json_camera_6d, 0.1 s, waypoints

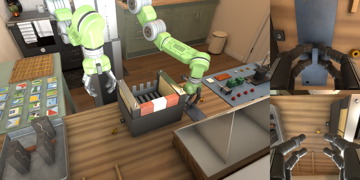R -133 -3 623, 1 77 64, 92 -25 29, 38, tips 18 -27 146, 18 27 146, -18 27 146, -18 -27 147. L 291 71 862, 1 77 64, 92 -25 29, 7, tips 19 11 145, 18 -12 144, -18 -12 144, -18 12 145. Base. Camera 631, -1 -77 -64
{"right": {"position": [-0.133, -0.003, 0.623], "rotation": [-0.385, -0.584, 0.714, 0.923, -0.253, 0.291], "gripper": 0.038, "thumb": [0.018, -0.027, 0.146], "index": [0.018, 0.027, 0.146], "middle": [-0.018, 0.027, 0.146], "ring": [-0.018, -0.027, 0.147]}, "left": {"position": [0.291, 0.071, 0.862], "rotation": [-0.386, -0.586, 0.713, 0.923, -0.254, 0.290], "gripper": 0.007, "thumb": [0.019, 0.011, 0.145], "index": [0.018, -0.012, 0.144], "middle": [-0.018, -0.012, 0.144], "ring": [-0.018, 0.012, 0.145]}, "base": [0.000, 0.000, 0.000]}

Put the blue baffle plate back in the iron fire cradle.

{"right": {"position": [-0.133, -0.003, 0.623], "rotation": [-0.385, -0.584, 0.715, 0.923, -0.250, 0.292], "gripper": 0.038, "thumb": [0.018, -0.027, 0.146], "index": [0.018, 0.027, 0.147], "middle": [-0.018, 0.027, 0.146], "ring": [-0.018, -0.027, 0.146]}, "left": {"position": [0.291, 0.039, 0.835], "rotation": [-0.386, -0.586, 0.712, 0.922, -0.261, 0.285], "gripper": 0.000, "thumb": [0.019, -0.016, 0.129], "index": [0.018, 0.025, 0.120], "middle": [-0.018, 0.025, 0.120], "ring": [-0.018, -0.026, 0.120]}, "base": [0.000, 0.000, 0.000]}
